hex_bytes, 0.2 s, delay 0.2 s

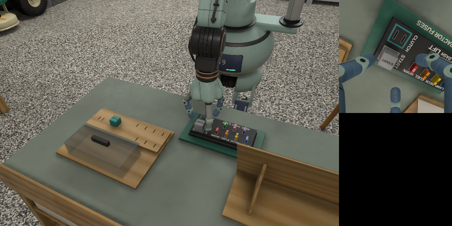R 91 520 584, 2 100 0, 90 -2 -45, 69, tips 0 -43 147, 37 22 147, -37 21 147. Base. Camera 1354, -2 65 76, 100 4 0

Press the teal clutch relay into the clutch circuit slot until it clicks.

78767F7908097F380D829800800800800800800800800800800800800
